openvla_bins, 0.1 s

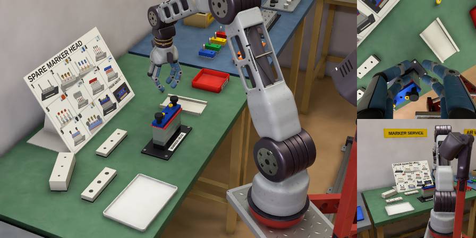R -46 -124 1834, 2 83 55, 88 -27 38, 23, tips 19 -19 147, 18 19 147, -18 20 147, -18 -20 147. Base. Camera 1078, 0 -83 -56

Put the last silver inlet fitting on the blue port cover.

128 124 149 127 100 110 45 128 128 128 128 128 128 128 128 128 128 128 128 128 128 128
